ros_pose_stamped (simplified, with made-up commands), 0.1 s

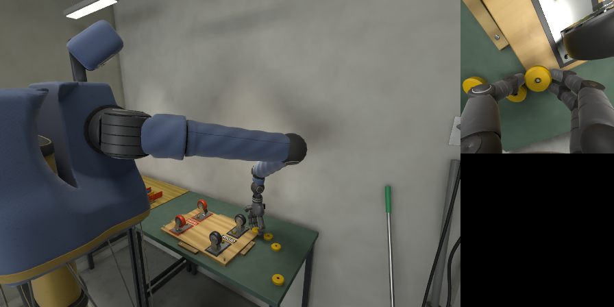R 784 -241 44, 0 -1 -100, 50 86 -1, 44, tips 0 -34 176, 15 33 178, -15 32 178. Base. Camera -248 -880 826, 75 61 -26, 63 -78 -1
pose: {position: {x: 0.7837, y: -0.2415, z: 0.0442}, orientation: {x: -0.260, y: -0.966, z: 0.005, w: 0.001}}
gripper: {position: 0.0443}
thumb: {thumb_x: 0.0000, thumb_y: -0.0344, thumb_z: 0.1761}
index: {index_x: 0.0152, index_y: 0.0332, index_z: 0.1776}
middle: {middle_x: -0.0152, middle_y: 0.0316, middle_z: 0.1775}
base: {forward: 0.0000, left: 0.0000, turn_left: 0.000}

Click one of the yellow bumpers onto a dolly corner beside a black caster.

pose: {position: {x: 0.7829, y: -0.2413, z: 0.0449}, orientation: {x: -0.260, y: -0.966, z: 0.007, w: 0.002}}
gripper: {position: 0.0500}
thumb: {thumb_x: 0.0000, thumb_y: -0.0379, thumb_z: 0.1762}
index: {index_x: 0.0152, index_y: 0.0366, index_z: 0.1777}
middle: {middle_x: -0.0152, middle_y: 0.0351, middle_z: 0.1776}
base: {forward: -0.0001, left: -0.0001, turn_left: 0.000}
